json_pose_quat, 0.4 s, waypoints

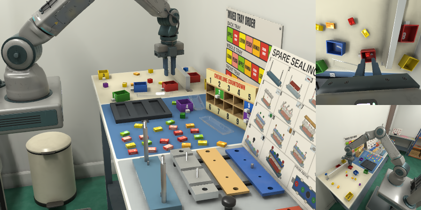R 606 117 74, 1 1 -100, 99 13 1, 19. Base. Camera 205 -1472 558, 20 91 -36, 97 -22 -3
{"arm": {"position": [0.606, 0.117, 0.074], "rotation": [0.001, 0.659, 0.752, 0.004], "gripper": 0.019}, "base": [0.000, 0.000, 0.000]}

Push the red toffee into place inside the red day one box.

{"arm": {"position": [0.606, 0.119, 0.070], "rotation": [0.001, 0.656, 0.755, 0.004], "gripper": 0.000}}
